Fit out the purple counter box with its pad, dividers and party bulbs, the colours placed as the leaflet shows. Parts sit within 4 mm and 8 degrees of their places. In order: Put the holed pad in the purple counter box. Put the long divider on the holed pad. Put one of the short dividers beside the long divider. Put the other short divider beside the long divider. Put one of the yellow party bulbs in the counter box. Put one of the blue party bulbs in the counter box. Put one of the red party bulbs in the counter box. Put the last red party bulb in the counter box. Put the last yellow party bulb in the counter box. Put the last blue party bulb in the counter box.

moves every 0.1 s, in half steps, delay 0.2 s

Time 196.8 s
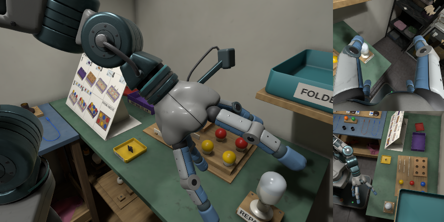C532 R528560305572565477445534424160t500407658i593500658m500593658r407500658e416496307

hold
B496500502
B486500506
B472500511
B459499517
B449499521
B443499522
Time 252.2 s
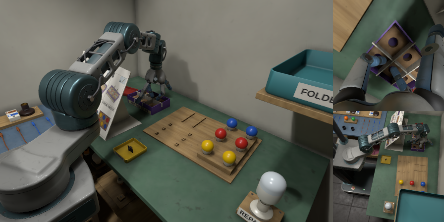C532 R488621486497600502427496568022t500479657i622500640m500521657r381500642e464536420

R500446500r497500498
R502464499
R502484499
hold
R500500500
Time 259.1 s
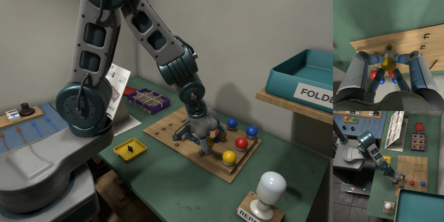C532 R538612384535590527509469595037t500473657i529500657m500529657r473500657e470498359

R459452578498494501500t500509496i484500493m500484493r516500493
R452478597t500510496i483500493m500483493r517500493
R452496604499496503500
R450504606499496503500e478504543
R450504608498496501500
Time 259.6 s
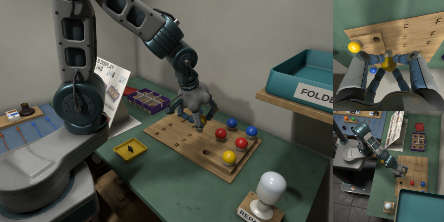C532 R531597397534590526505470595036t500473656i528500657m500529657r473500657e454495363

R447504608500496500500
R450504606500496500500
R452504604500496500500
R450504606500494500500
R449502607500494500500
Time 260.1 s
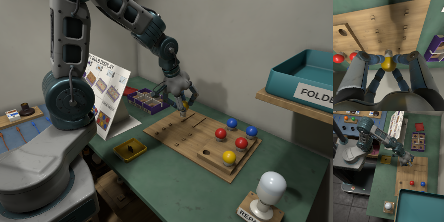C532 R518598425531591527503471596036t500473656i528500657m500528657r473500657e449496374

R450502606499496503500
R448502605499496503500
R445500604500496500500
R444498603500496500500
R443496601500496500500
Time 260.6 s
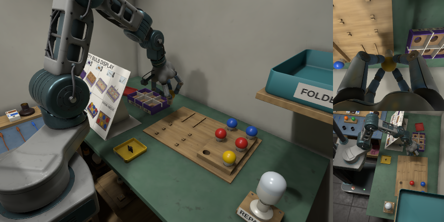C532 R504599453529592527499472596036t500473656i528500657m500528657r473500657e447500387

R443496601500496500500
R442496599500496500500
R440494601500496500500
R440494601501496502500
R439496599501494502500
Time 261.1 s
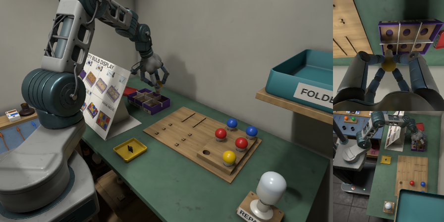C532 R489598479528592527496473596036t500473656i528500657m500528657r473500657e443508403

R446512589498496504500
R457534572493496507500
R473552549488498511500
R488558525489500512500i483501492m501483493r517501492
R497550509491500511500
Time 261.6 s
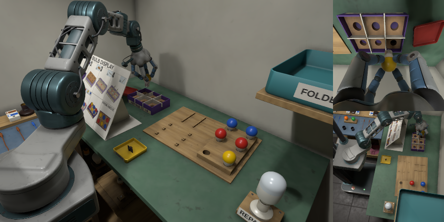C532 R475601502523594525494476597036t500473656i528500657m500528657r473500657e440524419

R501536502494498509500
R501522502496498505500
hold
hold
hold
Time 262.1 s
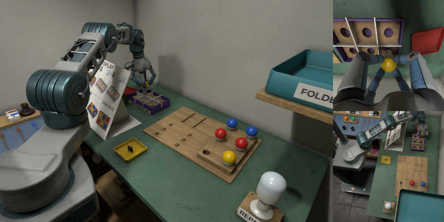C532 R473612505515597516495484599036t500473656i528500657m500528657r473500657e444538426

hold
hold
R503506501501502502500
R504512499502502503500
R506514501
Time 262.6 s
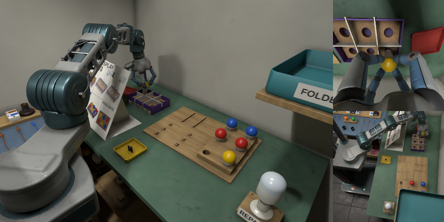C532 R473612506515597516495484599036t500473656i528500657m500528657r473500657e444538426

R505508504
R503506505
R504506502502500499500
R500508500507500496500
R494510494512500489500
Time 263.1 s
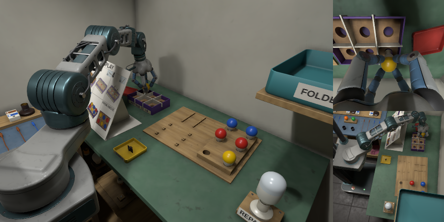C532 R474615506514598517496483599036t500473656i528500657m500528657r473500657e445540427

R488510489518500483500e456442477
R486510486520500479500t500509497i483501493m501483493r517501493
R489506488514500486500i483501493m501483493r517501493
Ri483501493m501483493r517501493
R503500498i482501492m501483493r517501492
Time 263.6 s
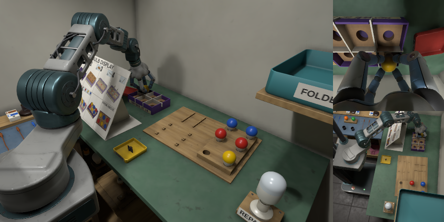C532 R472618505525592529493471596036t500473657i528500657m500528657r473500657e438530423

Rt500509496i482501492m501483493r517501492
Ri483501492m501483493r517501492
Ri483501492m501483493r517501493
Ri482501492m501483493r517501493
R500500500t500504499i491501497m501491497r509501497
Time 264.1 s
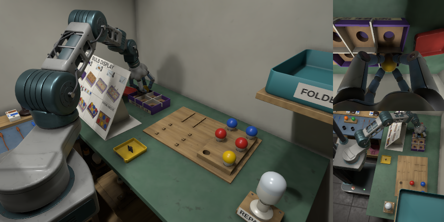C532 R472618504526592530493470595036t500473657i528500657m500528657r473500657e437528422

Rt500500501i501500500m500500499r500500499
Rt500498500i502500500m500502500r498500500
Rt500497500i503500500m500503500r497500500
Rt500497499
Rr498500500
Rt500498500i501500500r498500500
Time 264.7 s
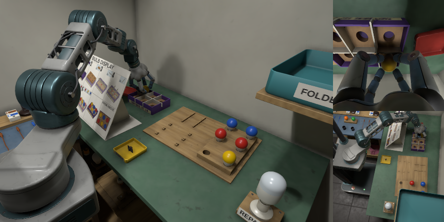C532 R472618504526592530493470595041t500471657i531500657m500531657r470500657e437528422

Ri501500500m500501500r498500500
R498486497t500498500i501500500r498500500
R492462491t500498500i501500500
R496438483
R512426478500502500500
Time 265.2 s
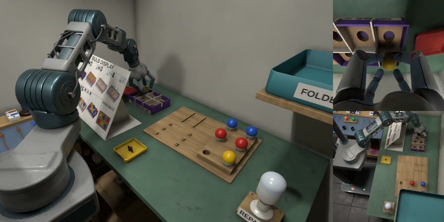C532 R472616504526592530493470595046t500467657i533500657m500533657r467500657e437527422

R539438464498504501500
R568464447497506499500
R589488431m500501500
R592498426500504500500
R592500426500504500500
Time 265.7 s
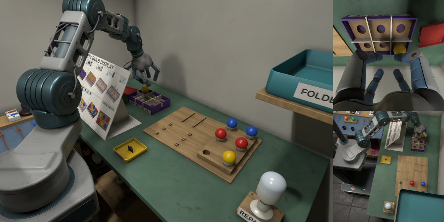C532 R481603494527592529496471596047t500466657i533500657m500533657r467500657e439517414

R591498427498504501500
R591498427498504501500
R592500426498506501500
R591500427
R591500427500504500500
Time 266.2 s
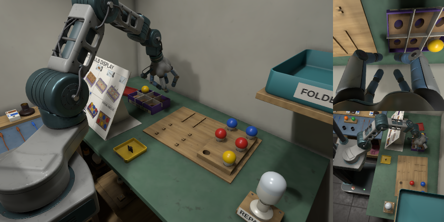C532 R504602475528592528499471596048t500466657i533500657m500534657r467500657e451510403

R592500426500506500500
R591500427e543500471
R591498427500504500500e545502470
R589498428499504498500
R592500426499506498500
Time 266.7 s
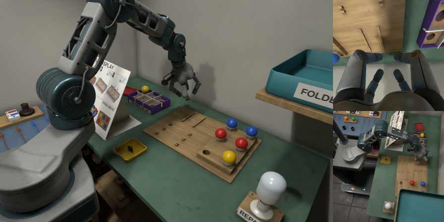C532 R528602456529592527503471596048t500466657i533500657m500534657r467500657e463508395

R592500426
R591500427500504500500
R591500424498504501500
R589500428500504500500
R584498434500504500500
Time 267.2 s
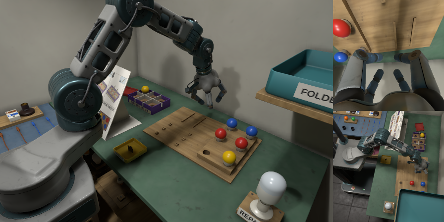C532 R552602437531592525506472596048t500466657i533500657m500534657r467500657e477509386

R570506443500504500500
R555516456500504500500
R536526471
R519528485
R507522496
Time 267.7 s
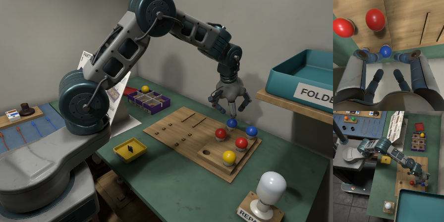C532 R570604422531592523510472596048t500466657i533500657m500534657r467500657e490513379

R500512500
hold
hold
hold
hold
R501522502t500498500i503500500m500502500r498500500
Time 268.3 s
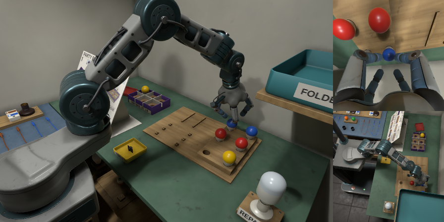C532 R572608421531592523510472596048t500466657i533500657m500534657r467500657e493515379

R501544504
R501550504
R501540502
R500522500
R500508500
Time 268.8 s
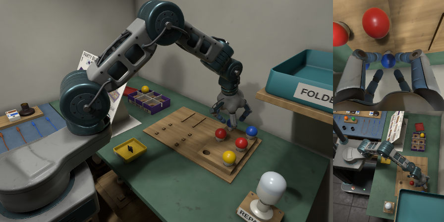C532 R572616422531592523510472596052t500464657i536500657m500535657r465500657e496518380

hold
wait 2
Rt500504500i496500500m500496500r504500500
hold
Ri496500500r504500500
Rt500504500i496500500m500496500r504500500
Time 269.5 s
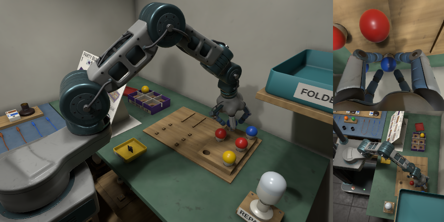C532 R572618422531592523510472596049t500466657i534500657m500534657r467500657e497520380

Ri496500500m500496500r504500500
Rt500504500i496500500r504500500
Rt500499500i501500500m500499500r499500500
Rt500503499i494500498m500494498r506500498
Rt500508497i487500495m500487495r514500495
Rt500512495i481500492m500482492r519500492
R500488500
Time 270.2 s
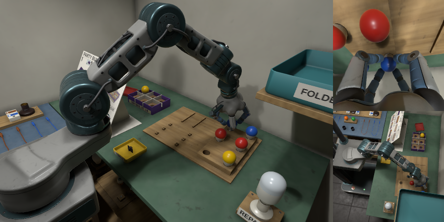C532 R572618422531592523510472596039t500471657i530500657m500529657r471500657e497520380

R500468500t500510496m500484493
R500444500
R500424500500498500500
R486420512498496501500
R459426532498494501500
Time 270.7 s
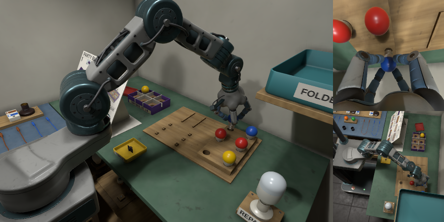C532 R572610422531592524510472596037t500472656i529500657m500528656r473500657e495517379

R433448555498494501500
R417474570498494501500e439484534
R413494575498496501500
R409500576497496502500
R410500575497496502500
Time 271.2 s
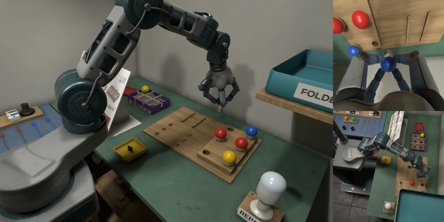C532 R558596434529592524505473596037t500472656i529500657m500528656r473500657e483510382

R411500576499496503500
R410500577499496503500
R409500576498494501500
R410500575498494501500
R410500575498496501500
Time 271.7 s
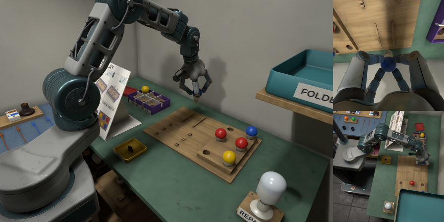C532 R534597453527593524502475597037t500472656i529500657m500528656r473500657e469508391

R411500576498496501500
R410500577498494501500
R410500577
R411498576501496502500
R410500575499496503500
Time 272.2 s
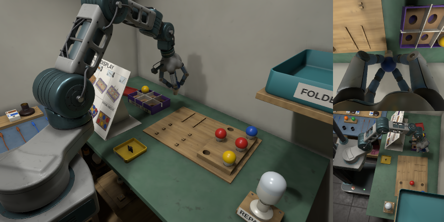C532 R511597473525594524498476597037t500472656i529500657m500528656r473500657e458510401

R410502575498494501500
R420516568497494502500
R436538555493496507500
R461556536489498512500
R486562519487500513500
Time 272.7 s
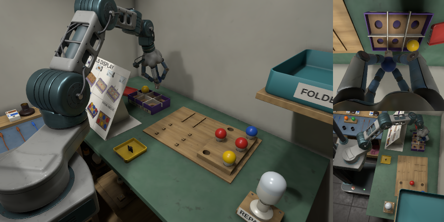C532 R488599492522595522494478597037t500472656i529500657m500528656r473500657e448516412

R497554507489500512500
R500538500492500510500
R500522500
R500510500
hold
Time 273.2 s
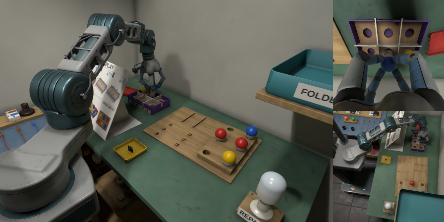C532 R485612495512598513496488599037t500472656i529500657m500528656r473500657e452530421

hold
R502498499
hold
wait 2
R503504501
R504510502498500501500
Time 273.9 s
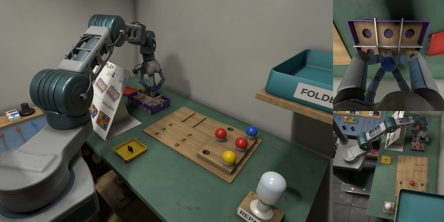C532 R485612495512598513496487599037t500472656i529500657m500528656r473500657e452531421

R504512502
R504510502
R502506503
R503506505503500501500
R500508500507500496500
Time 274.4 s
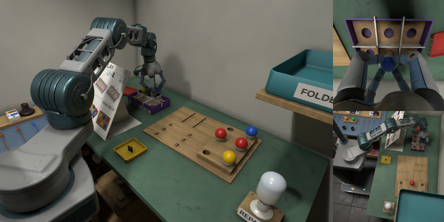C532 R486615496511599512496488599037t500472656i529500657m500528656r473500657e453533422

R494510492512500489500e471464486
R487510487518500483500
R486514486520500479500
R492510488514500486500
hold
